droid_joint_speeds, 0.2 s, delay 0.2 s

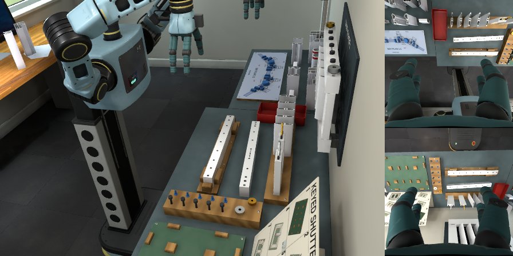R joints 160 36 -129 85 -40 105 127, 413 -225 467, 0 0 -100, 0 100 0, 112, tips 19 -66 131, 19 66 131, -19 66 131, -19 -66 131. L joints 140 8 -139 36 -32 112 -73, 531 186 482, 0 0 -100, 0 -100 0, 112, tips 19 66 131, 19 -66 131, -19 -66 131, -19 66 131. Torso joints 657. Base. Camera 724 -1054 834, -30 77 -56, 95 30 -10

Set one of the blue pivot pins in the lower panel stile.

[-0.13, 0.36, 0.17, 0.45, -0.24, -0.11, -0.26, 0.10, 0.000, 0.047, 0.000, 0.000, -0.047, 0.000, 0.000, -0.047, 0.000, 0.000, 0.047, 0.000, 0.19, 0.24, -0.07, 0.55, 0.02, -0.24, 0.69, 0.09, 0.000, -0.048, 0.000, 0.000, 0.048, 0.000, 0.000, 0.047, 0.000, 0.000, -0.048, 0.000, -0.001, 0.000, 0.000, 0.00]
